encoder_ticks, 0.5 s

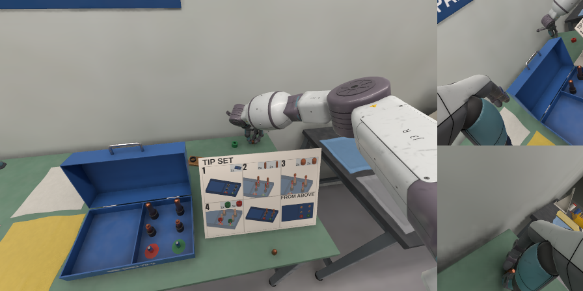R joints 111 28 -121 65 -117 77 -61, 895 -340 23, -1 -6 -100, 33 -94 5, 5, tips 22 43 153, 30 69 154, 6 69 154. L joints 79 110 -52 125 108 -52 -10, 487 496 357, 1 1 -100, -90 44 -1, 119, tips 22 14 152, 30 -130 154, 6 -130 154. Torso joints 479. Base. Head -10 42. Camera 199 -15 649, 73 -13 -67, -17 -98 0
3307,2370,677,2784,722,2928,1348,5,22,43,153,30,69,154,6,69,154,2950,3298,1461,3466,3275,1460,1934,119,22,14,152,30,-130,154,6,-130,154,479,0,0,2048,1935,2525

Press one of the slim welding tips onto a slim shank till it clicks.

3325,2379,680,2801,726,2941,1344,0,22,49,151,30,64,153,6,66,153,2950,3298,1461,3466,3275,1460,1934,119,22,14,152,30,-130,154,6,-130,154,479,0,0,2048,1935,2525
